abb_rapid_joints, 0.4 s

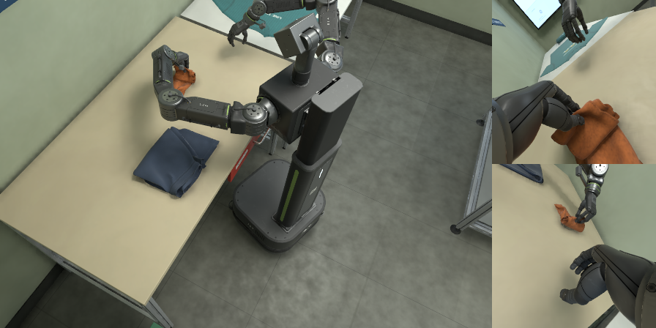R joints 114 49 -121 99 122 -42 -29, 535 -152 916, 0 1 -100, 44 90 0, 38, tips 13 14 104, 18 65 105, 3 64 105, -10 65 102, -24 67 92. L joints 89 40 -94 75 123 -53 -46, 598 123 880, -2 -13 -99, -34 93 -11, 1, tips 13 -29 105, 18 -44 106, 1 -42 106, -11 -39 103, -23 -39 92. Torso joints 619. Base. Camera -481 847 2158, 35 -39 -86, -69 -72 5
T_ROB_R: MoveAbsJ [114.3,48.7,-120.8,99.0,122.1,-41.9,-29.3], vmax, fine, tool0;
T_ROB_R: g_MoveTo 38.0;
T_ROB_R: Set_thumb [12.6,13.9,104.2];
T_ROB_R: Set_index [17.6,64.7,105.0];
T_ROB_R: Set_middle [3.2,64.3,104.9];
T_ROB_R: Set_ring [-10.2,64.7,102.4];
T_ROB_R: Set_little [-23.5,66.9,91.8];
T_ROB_L: MoveAbsJ [88.9,39.9,-94.4,75.4,123.0,-53.0,-46.1], vmax, fine, tool0;
T_ROB_L: g_MoveTo 1.4;
T_ROB_L: Set_thumb [13.3,-28.9,105.3];
T_ROB_L: Set_index [18.3,-43.6,106.0];
T_ROB_L: Set_middle [1.2,-42.1,106.0];
T_ROB_L: Set_ring [-10.8,-38.8,102.5];
T_ROB_L: Set_little [-23.3,-39.3,91.6];
Set_torso [619.0];
Set_base [0.0,0.0,0.0];

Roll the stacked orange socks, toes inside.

T_ROB_R: g_MoveTo 37.5;
T_ROB_R: Set_thumb [12.4,14.4,104.1];
T_ROB_R: Set_middle [3.1,64.2,105.0];
T_ROB_R: Set_ring [-10.1,64.6,102.4];
T_ROB_R: Set_little [-23.4,66.9,91.8];
T_ROB_L: MoveAbsJ [80.5,49.8,-85.9,82.4,130.6,-46.0,-55.1], vmax, fine, tool0;
T_ROB_L: g_MoveTo 0.0;
T_ROB_L: Set_thumb [17.3,-66.5,85.3];
T_ROB_L: Set_index [14.9,-20.3,93.9];
T_ROB_L: Set_middle [4.7,-32.0,100.3];
T_ROB_L: Set_ring [-10.4,-38.6,102.1];
Set_base [-0.1,0.0,0.0];
